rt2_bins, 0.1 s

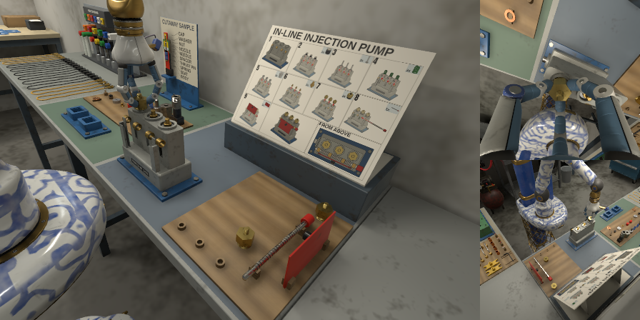R 412 163 988, 1 0 -100, -13 -99 0, 26, tips 0 -21 145, 18 10 145, -18 11 145. Base. Camera 110 -453 1237, 63 56 -54, 69 -72 7

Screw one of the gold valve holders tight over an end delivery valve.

0 128 128 128 128 128 89 234 128 128 128 128 128 128 128 128 128 128 128 128
